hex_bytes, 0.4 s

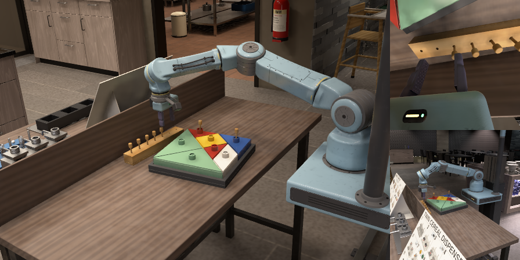R -147 631 1487, 0 100 -1, -58 0 -82, 50. Base. Camera 1530, -2 41 91, 100 4 0

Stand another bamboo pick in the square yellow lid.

78084F84B8127FF7FB4D4800800800
